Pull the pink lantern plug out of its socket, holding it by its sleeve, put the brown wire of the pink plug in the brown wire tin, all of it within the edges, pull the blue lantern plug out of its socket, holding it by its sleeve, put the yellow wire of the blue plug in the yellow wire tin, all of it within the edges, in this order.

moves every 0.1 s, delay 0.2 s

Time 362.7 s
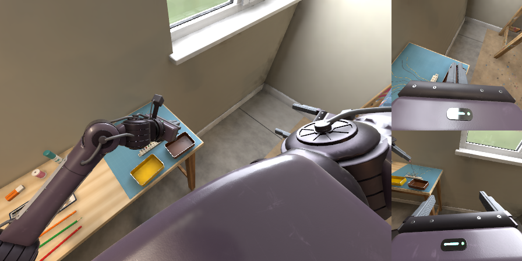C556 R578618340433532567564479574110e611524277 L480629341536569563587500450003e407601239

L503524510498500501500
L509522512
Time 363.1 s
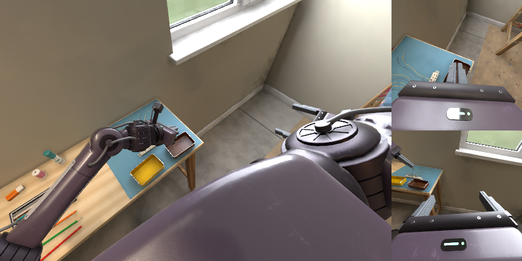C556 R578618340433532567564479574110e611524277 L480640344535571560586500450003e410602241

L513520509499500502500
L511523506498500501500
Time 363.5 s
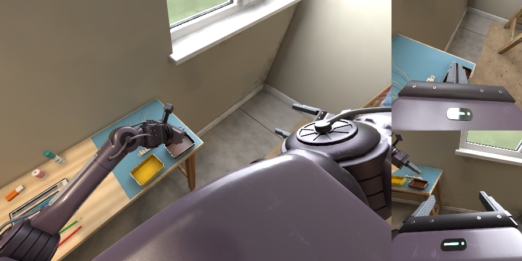C557 R578618340433532567564479574110e611524277 L486649349534574559586501450003e417602247

L503527497498499501500
L501525495498500501500
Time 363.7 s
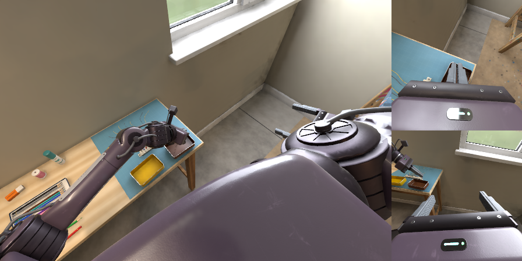C557 R577618340433532567564479574110e611524277 L488655350533575557586500449003e419603248

L500521495498500501500
L498516495e505504498
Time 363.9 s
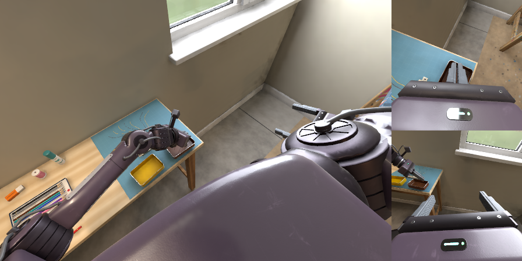C557 R577618340433532567564479574110e611524277 L488661349532576556587500450003e421603248

L498510496500500501510e504504498
L499506497
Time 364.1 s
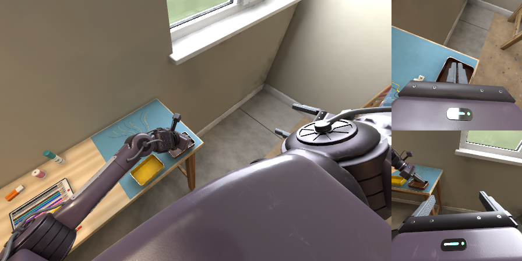C557 R577618340433532567564479574110e611524277 L488665349532577555587500450003e422604247

L500503498500500500500
hold
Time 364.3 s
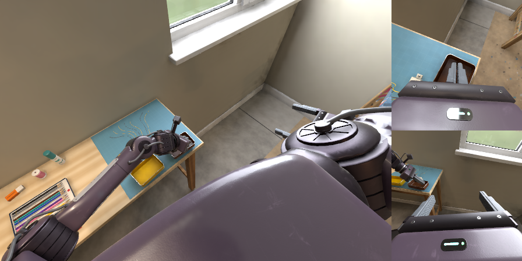C557 R577618340433532567564479574110e611524277 L487667348531577555587501450003e422605247

hold
hold
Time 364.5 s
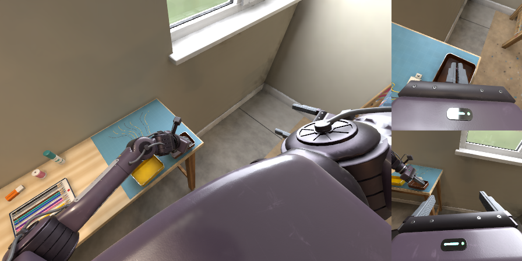C557 R577618340433532567564479574110e611524277 L488668348531577555587500450013e422605247

hold
hold
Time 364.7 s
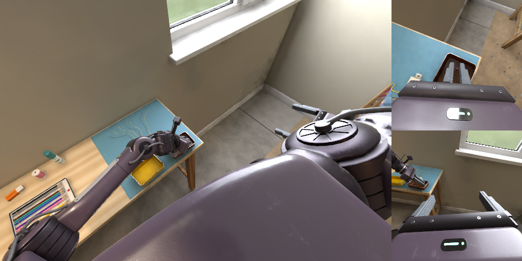C557 R577618340433532567564479574110e611524277 L488668348531577555587500450013e422605247

hold
hold
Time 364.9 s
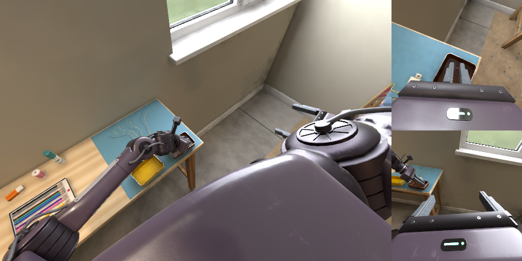C557 R577618340433532567564479574110e611524277 L488668348531577555587500450013e422605247

L499494498
L498485496
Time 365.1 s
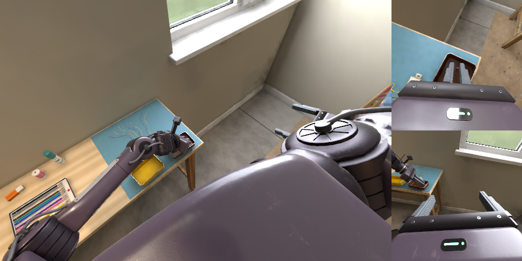C557 R577618340433532567564479574110e611524277 L488668348531577555587500450013e422605247

L494475493
L489468491
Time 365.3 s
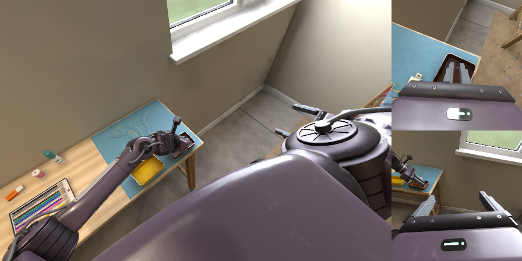C557 R577618340433532567564479574110e611524277 L487666348531577555587500450013e421605246

L475475488502500499500
L463486484503500498500
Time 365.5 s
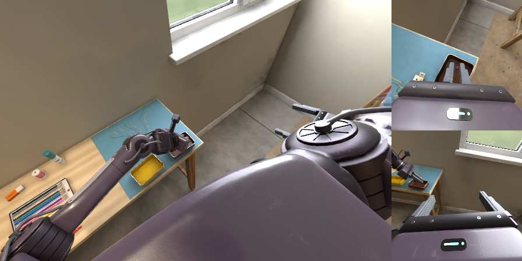C557 R577618340433532567564479574110e610524277 L485657346531577555587500450013e417603245

L455496482504500497500e471500469
L453501483504500497500e473500466
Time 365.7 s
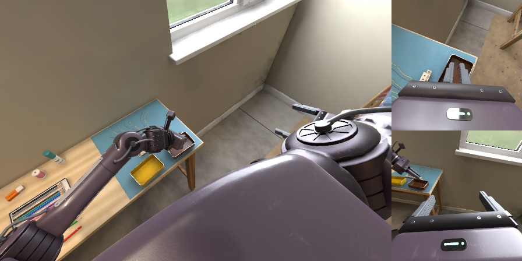C557 R577618340433532567564479574110e610524277 L479654344532576556587501450013e410603240

L453504484504500497500
L454504485504500497500
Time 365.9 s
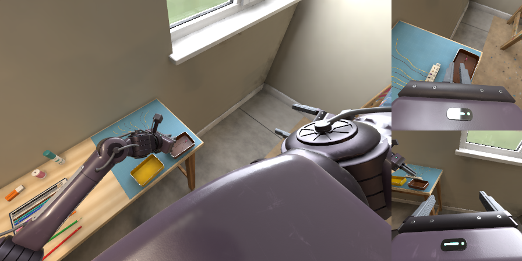C556 R578618340433532567564479574110e611524277 L467654339534573559587500450013e404603232

L455504485504500498500
L458504485504500498500
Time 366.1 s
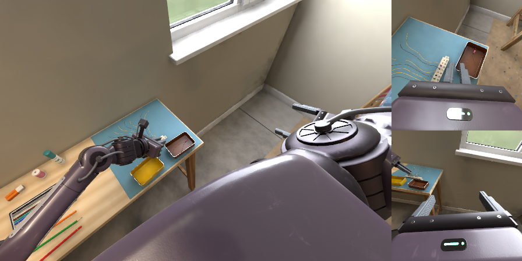C556 R578618340433532567564479574110e611524277 L459654337535571561587500450013e399602225

L467504487503501498500
L476502491503500499500
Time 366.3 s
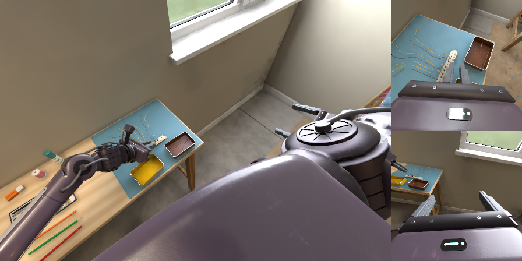C556 R578618340433532567564479574110e611524277 L447655333536568563587500450013e395600218

L483501495
L489502496501500499500
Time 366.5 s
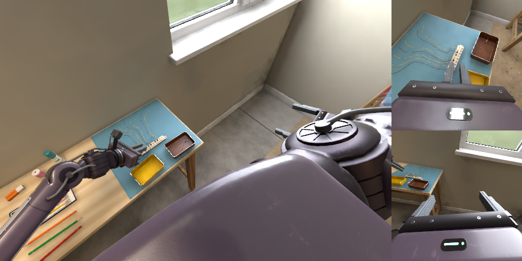C556 R578618341433532567564479574110e611524277 L442655331537567564586500450013e393599215

L492502496
L495501497
